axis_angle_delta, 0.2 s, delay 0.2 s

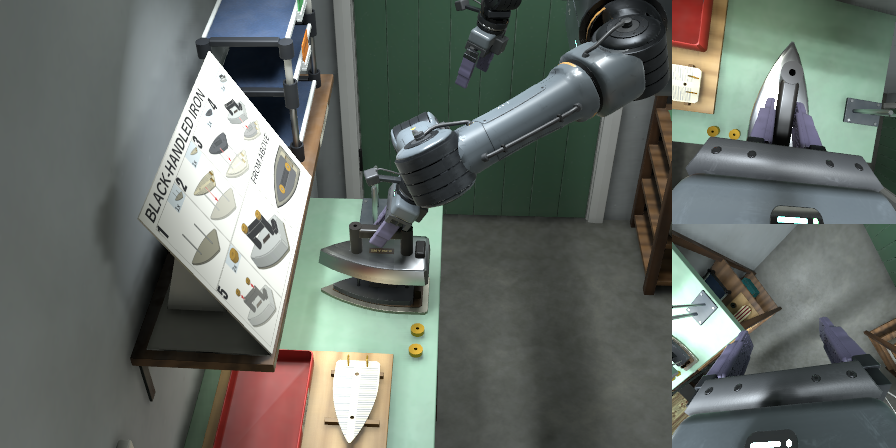R 245 -370 1021, 27 0 -96, -47 -87 -13, 94. L 434 133 970, 50 -2 -87, -3 -100 0, 27. Base. Camera 325 1468 2178, 11 -74 -66, -99 -9 -6

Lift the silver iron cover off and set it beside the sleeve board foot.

right position: 0.0 0.0 0.0
left position: 0.0 0.0 4.8; rotation: 0.54 -0.40 0.74 0.1; gripper: 0.0
